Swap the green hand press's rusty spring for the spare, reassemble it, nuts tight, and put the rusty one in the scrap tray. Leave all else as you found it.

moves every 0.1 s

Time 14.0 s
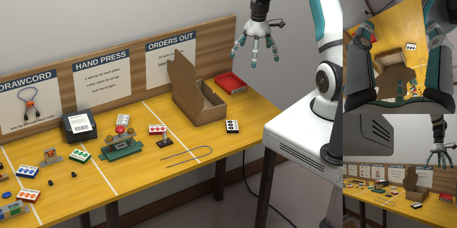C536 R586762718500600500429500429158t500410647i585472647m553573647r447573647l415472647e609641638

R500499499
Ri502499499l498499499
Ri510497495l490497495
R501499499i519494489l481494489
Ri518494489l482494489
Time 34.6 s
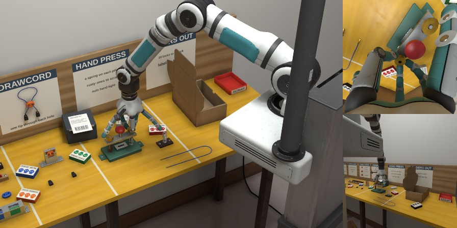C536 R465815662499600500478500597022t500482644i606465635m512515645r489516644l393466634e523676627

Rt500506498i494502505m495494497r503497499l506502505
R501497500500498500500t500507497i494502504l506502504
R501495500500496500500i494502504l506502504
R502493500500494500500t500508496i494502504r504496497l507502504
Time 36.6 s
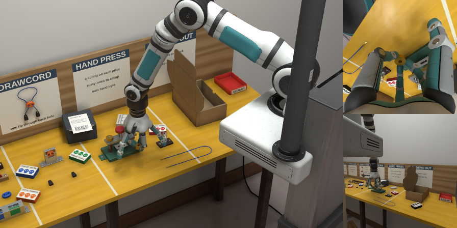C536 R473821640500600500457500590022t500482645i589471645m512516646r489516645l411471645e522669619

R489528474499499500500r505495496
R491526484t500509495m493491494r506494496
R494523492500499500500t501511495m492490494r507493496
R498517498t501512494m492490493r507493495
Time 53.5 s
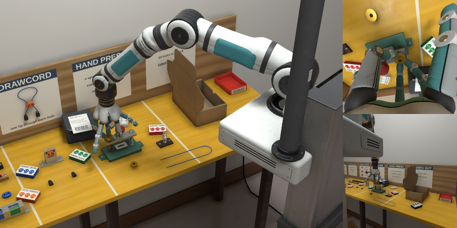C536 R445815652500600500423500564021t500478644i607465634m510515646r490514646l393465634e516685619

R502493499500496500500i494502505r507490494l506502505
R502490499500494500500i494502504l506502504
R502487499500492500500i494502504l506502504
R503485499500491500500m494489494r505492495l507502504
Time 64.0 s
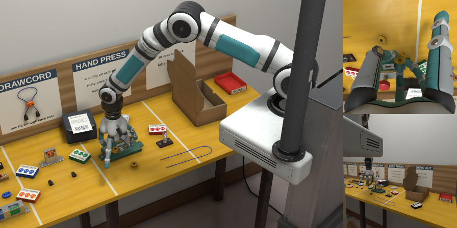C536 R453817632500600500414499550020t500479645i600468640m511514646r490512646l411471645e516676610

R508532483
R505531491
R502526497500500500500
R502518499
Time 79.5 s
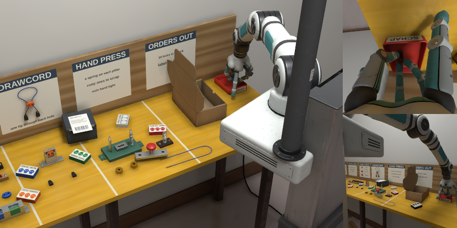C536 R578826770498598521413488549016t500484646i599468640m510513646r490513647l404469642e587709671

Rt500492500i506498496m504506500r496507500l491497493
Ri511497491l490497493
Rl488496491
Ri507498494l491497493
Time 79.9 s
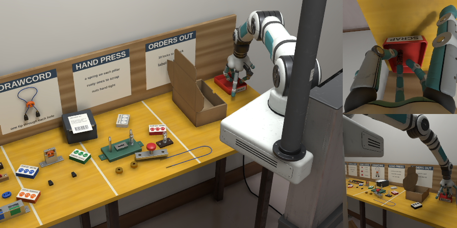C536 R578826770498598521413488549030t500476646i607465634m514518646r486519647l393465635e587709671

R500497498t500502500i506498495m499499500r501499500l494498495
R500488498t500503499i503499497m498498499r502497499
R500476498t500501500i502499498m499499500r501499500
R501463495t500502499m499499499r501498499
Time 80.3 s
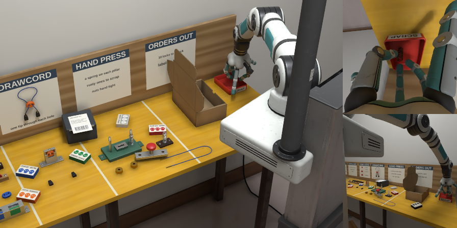C536 R578821770498598521413488549027t500478646i611464631m513517646r487518646l388463630e587704671

R502455490499499500500t500500501i503499497m500500501r500500501
R502452480498499500500
R502454470498499499500i502499498
R500459462498498499500
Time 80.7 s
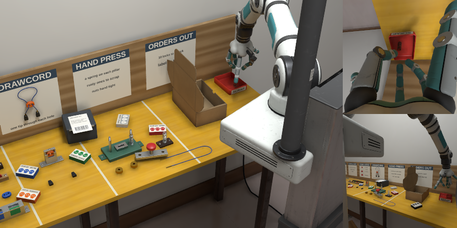C536 R578802762498598519413489548027t500478647i612464630m513518647r487518647l387463629e587679668

R498464457498498500500
R496469454497499500500
R493472452497499499500
R490475451497498499500
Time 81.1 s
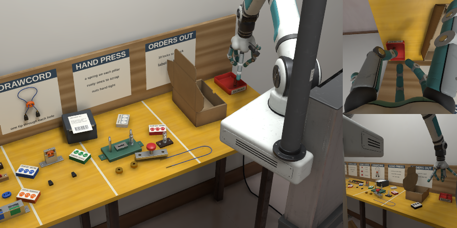C536 R577788743498599517412491546027t500478647i613463629m513518647r487518647l387463629e586657658

R487476450
R483479450498499500500
R480481451497498500500
R477482453
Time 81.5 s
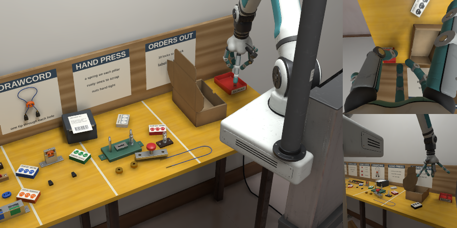C536 R570779721498599514411492544027t500478647i613463629m513518647r487518647l387463629e583642645

R475484454498499499500
R472486454497498499500
R469487456
R466488458498499500500
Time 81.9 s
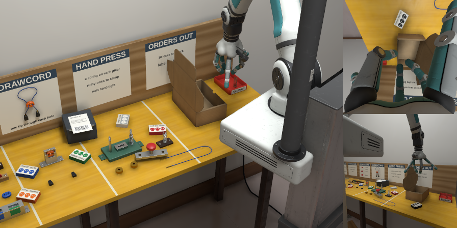C536 R557773702499599512410494542027t500478647i613463629m513518647r487518647l387463629e579633632

R464490460498499500500
R462493462497498500500
R459496465497498500500
R457500468
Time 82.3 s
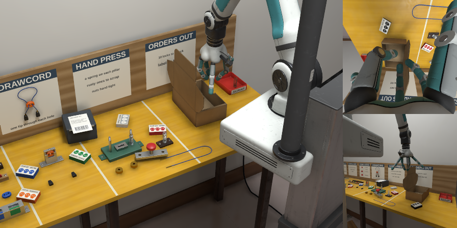C536 R540770685500600509409496541027t500478647i613463629m513518647r487518647l387463629e572629623

R455503470498499501500
R454508473497498501500
R454513477498498500500
R456521482498498500500
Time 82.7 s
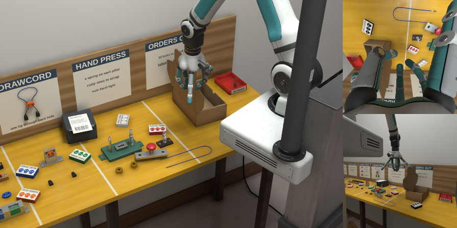C536 R520773674500600506408498539027t500478647i613463629m513518647r487518647l387463629e562632621

R458527485
R463535489498499501500
R469541493498498501500
R476546496498498501500
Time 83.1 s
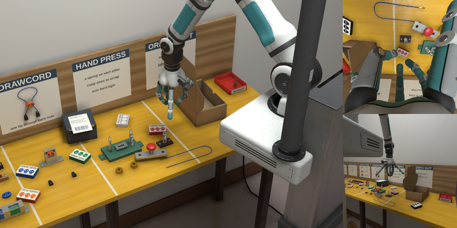C536 R503788668500600503407499537027t500478647i613463629m513518647r487518647l387463629e547643626

R483547498498499501500
R490544499499499500500
R495540500499499501500
R498534500499499501500
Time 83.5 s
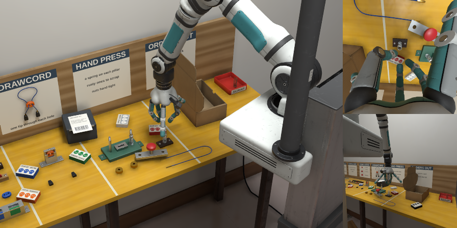C536 R497808668501600501406500535027t500478647i613463629m513518647r487518647l387463629e537658632

R500527500
R501514500
hold
hold
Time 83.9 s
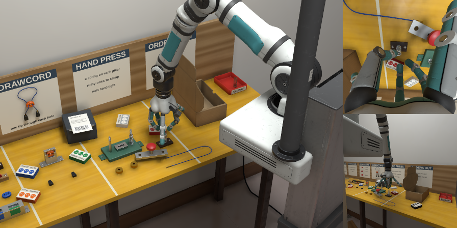C536 R496816668500600501406500535027t500478647i613463629m513518647r487518647l387463629e535664635

R502499500
hold
hold
R502500501
hold
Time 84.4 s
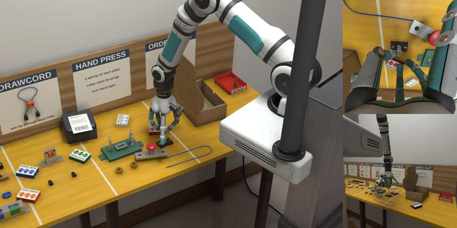C536 R497816668500600501406500535027t500478647i613463629m513518647r487518647l387463629e535664635

hold
hold
R502499500
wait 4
R501509500499499500500
R501518500t500502500m498498500r502497500
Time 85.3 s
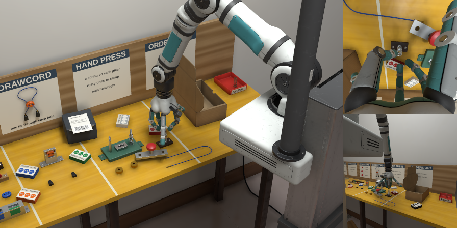C536 R497817668500600500406500534027t500478647i613463629m513518647r487518647l387463629e535666635

R502520501t500506500m497495500r504495500
R501515501m497495499r504495499
R501509500t500506500m496495499r504494499
R501503500t500502499m499499499r501498499
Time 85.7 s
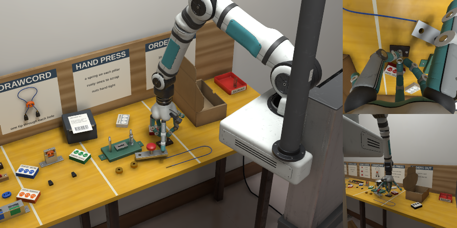C536 R497825668500600500406500534015t500484647i613463629m509513647r491513647l387463629e533672637

Rt500504498i499501501m497497498r503496498l501500501
Rt500507496i496501503m496494497r504494496l504501503
Rt500508496i493502506m496494497r505494496l506502505
Ri494502505l506502505
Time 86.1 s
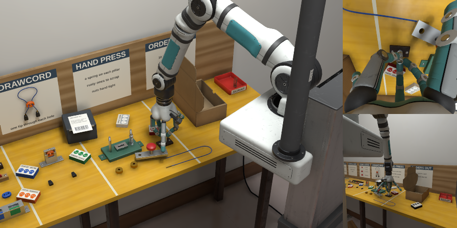C536 R497825668500600500406500534011t500486646i609464632m508511646r492511646l391464632e533672637

R501497499i494502505m496495497l506502505
R501488499i494502505l506502505
R501476500i494502504r504494497l506502505
R500463500i494502504l506502504
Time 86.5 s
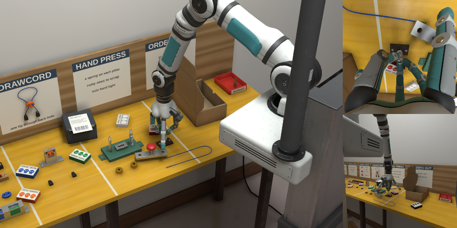C536 R497820668500600500406500534011t500486646i602467638m508511646r492511646l397466638e534668636

R496456498i494502504l505502504
R479462493t500508496i493502504m496494496r504494496l503501502
R463472488i494502504m495494496l503501502
R453482484l499500499
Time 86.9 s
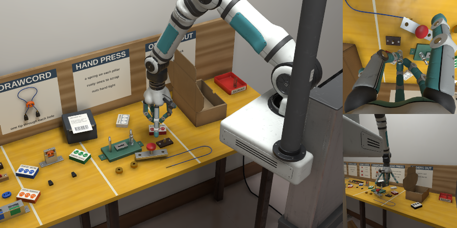C536 R488804665500600500406500534011t500486646i595469643m508511646r492511646l403468642e535658629

R450487483t500508495i497501502r504494496l497499498
R450490483i499501500
R451491483
R453494484
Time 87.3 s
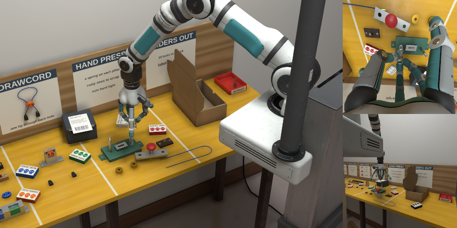C536 R466800658501600500406501534011t500486646i592470644m508511646r492511646l402468641e527663623

R456496485t500508496i498501501
R462498487
R470501490
R481506493
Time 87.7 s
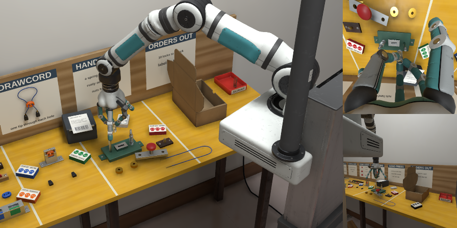C536 R448800652501600500406501534011t500486646i590471645m508511646r492511646l401468641e520672618

R490509496
R496507498
R500502500
hold
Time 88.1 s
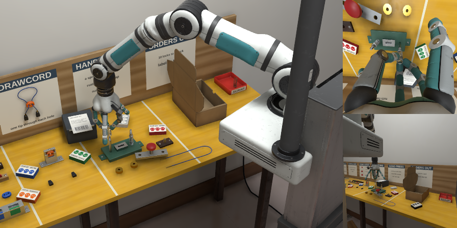C536 R445803651500600500406500534011t500486646i590471645m508511646r492511646l401468641e518677618

hold
hold
hold
R501500500
R501501500
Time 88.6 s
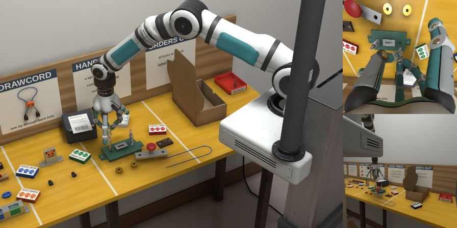C536 R445803651500600500406500534011t500486646i590471645m508511646r492511646l401468641e518677618

R501503500
R502503500
R502503500
R501503500
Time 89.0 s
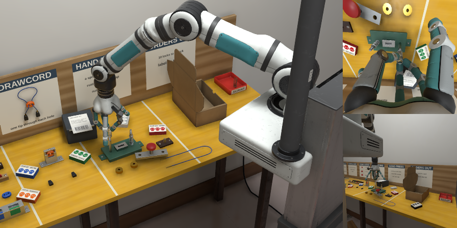C536 R445805651500600500406500534011t500486646i590471645m508511646r492511646l401468641e518678618

R501504500
R501503500
hold
Ri499500500m495493495
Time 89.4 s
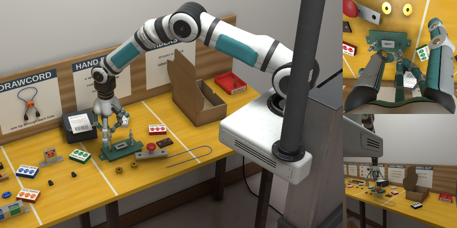C536 R445806651500600500406500534011t500486646i590471645m508511646r492511646l401468641e518679618

R502499500
hold
R501500500
R501506500
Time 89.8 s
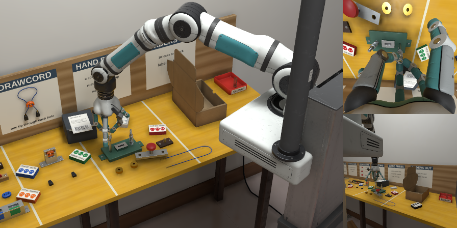C536 R445807651500600500406500534011t500486646i589471645m508511645r492510646l401468641e518679618

R502514500
R502521500
R501524500
R502523500
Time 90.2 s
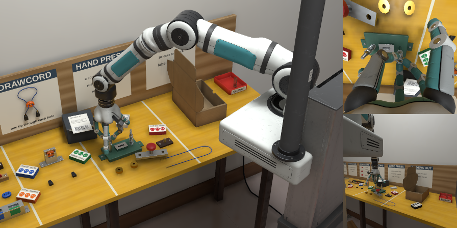C536 R445817651501600500406501534011t500486646i589471645m508511645r492510646l401468641e516686619

R502519500
R502514500
R501510500t500506497m497495497r503495497
R501505500t500502499m499498499r501498499
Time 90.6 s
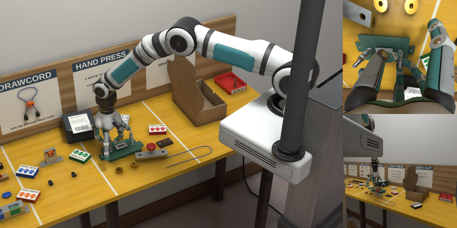C536 R445823651500600500406500534011t500486646i589471645m508511645r492510646l401468641e515692620

R502502500t500499500m500501500r500501500
hold
Rt500499500m500501500r499501500
Rm501501500
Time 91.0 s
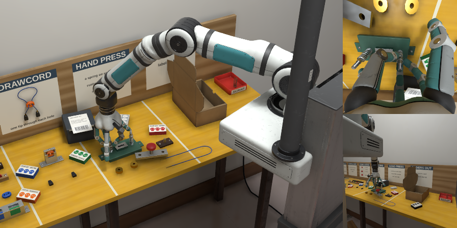C536 R445823651500600500406500534015t500484647i589471645m509512646r491512646l401468641e515693620

Rt500497500m502502500r498502500
Rt500495500i508497496m504505500r496505500l496499497
Rt500495500i515495491l494498496
Ri516495490r497504500l490497492
R501497500i514495490m501502501
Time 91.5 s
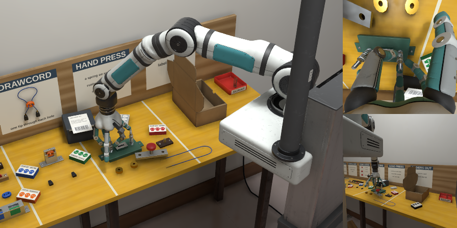C536 R445823651500600500406500534025t500479646i601467638m512517646r488516646l396466637e515693620

R501487500t500499500i510497493l494498495
R502476499i507498494l495498495
R507466499l496499496
R516464498500501500500t500498500i502499498m501501500r499502500
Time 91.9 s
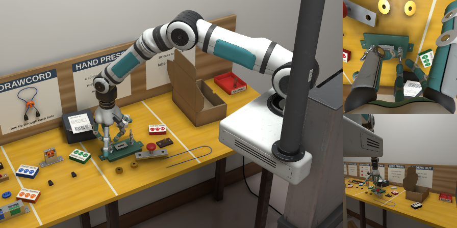C536 R446814651500600500406500534027t500478646i611464631m513518647r487517646l390464632e516684619

R532477497500502500500t500495500m503504500r497505500l498499498
R547494494500502500500t500492500m505507500r495507500
R553504493500502500500t500490500m507509500r494509500
R552506494500502500500m505507500l496499496
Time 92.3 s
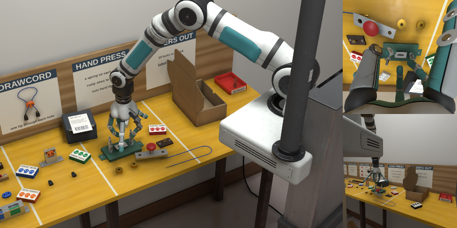C536 R463810649499600500407499536042t500470646i612463629m517523647r483523646l391464633e523668619

R548507495500502499500
R541507495500502499500
R533506496l498499498
R526506496500501500500
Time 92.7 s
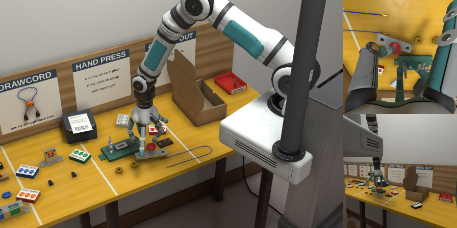C536 R481813647500600500408500539051t500466646i612463629m520527647r480528646l391465632e527663621

R515503498
Rl496499496
hold
hold
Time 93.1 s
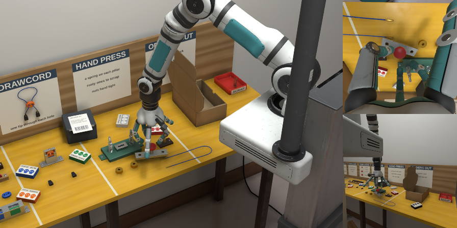C536 R485814646500600500408500539052t500466646i612463629m520528647r480528646l390464632e528662622

R501508500
R501517500t500501500m499499500r500499500l497499497
R501519500t500505500m497496500r502496500
R501515500t500508500m495493500r504494500
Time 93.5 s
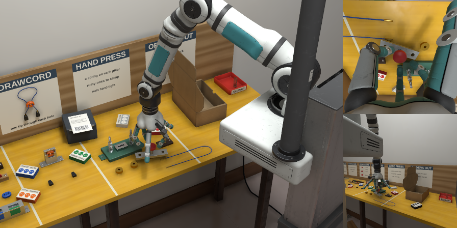C536 R485820646500600500408500539049t500468646i612463629m519527647r480527646l390464632e525667623

R501508500t500511500m494491500r506492500
R502503500t500501500m499499500r501500500
Rt500505498i498501502m497496498r503497499l498499498
Rt500509495i494502505m495493496r505494496l501500501
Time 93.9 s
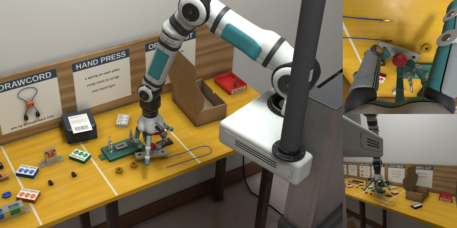C536 R485823646500600500408500539037t500474646i612463630m515521647r484522646l390464632e525669623

Rt500515493m492489494r508489495l504501504
Rt500513494i494502505l506502505
R501497500i494502505l506502505
R501489500499499500500i494502505l506502504
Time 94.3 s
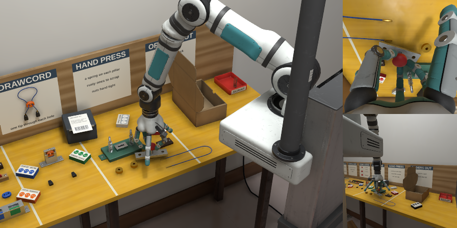C536 R485823646500600500408500539032t500477645i605466636m514520646r485521646l396466637e525669623

R498480501499498500500i494502504
R488472504500495500500i494502504l503501502
R478469508500491500500i494502504l505502503
R468469512500489500500i493502504l506502504
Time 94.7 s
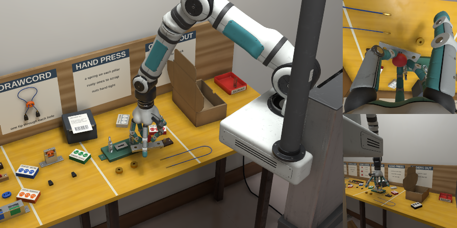C536 R479812648500600500405500532032t500477646i598468641m514519646r485521646l401468640e527663622

R463472513500489500500
R464475513500490500500
R467478512500491501500i497501502
R471484511500492501500
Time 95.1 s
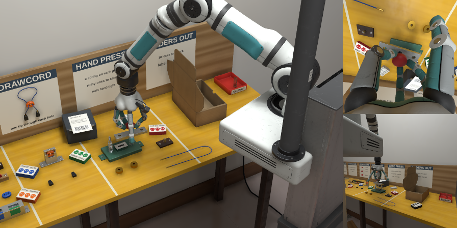C536 R463802654500600500401500517032t500477646i593470644m514519646r485521646l406469643e525665621

R475490509500493500500
R484499506500495500500
R492505503500497501500
R498505501500498501500i501500499m493491495r507490494
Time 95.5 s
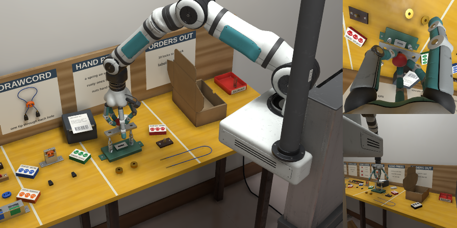C536 R455801656500600499400500509032t500477646i591470645m514519646r485521646l406469643e523670621

R500502501
hold
Ri498501500
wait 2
R502499500
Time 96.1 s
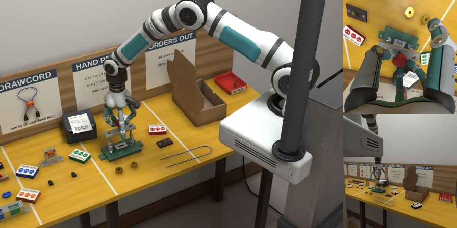C536 R455802657500600499400500508032t500477646i589471645m514519646r485521646l406469643e522671622

R502501500
R502503500
R501504500
R501504500
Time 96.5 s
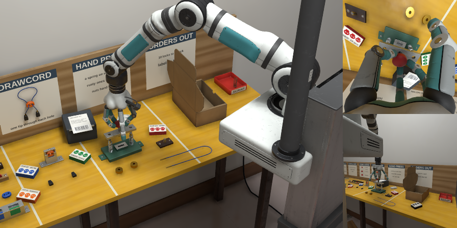C536 R455804657500600499400500508032t500477646i589471645m514519646r485521646l406469643e522672622

R501504500500501500500
R501504500
R501503500
R502503500
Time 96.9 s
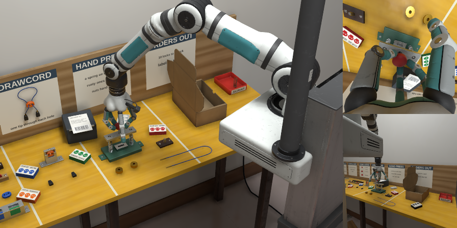C536 R455806657500600499400500509032t500477646i589471645m514519646r485521646l406469643e521674622

R502504500
R502504500
R501503500
R501503500
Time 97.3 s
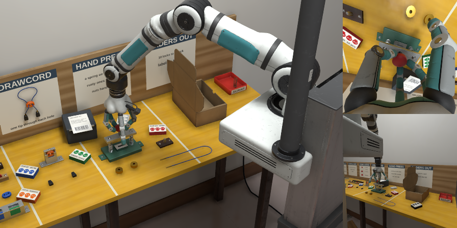C536 R455809657500600499400500509032t500477646i589471645m514519646r485521646l406469643e521676622

R502504499
R502503499
hold
hold
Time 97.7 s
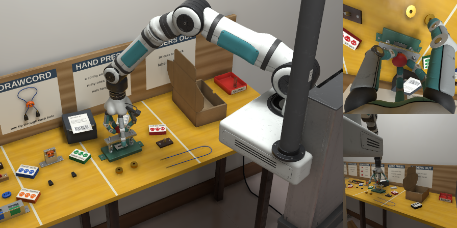C536 R455810657500600499400500509032t500477646i589471645m514519646r485521646l406469643e521677622

R501499500500501500500t500509496m495494497r506493496
R501499500500502500500t500503499m498498499r502498499
R502499500500502500500t500499500m500501500r499500500
R502499500500502500500m500501500r499500500
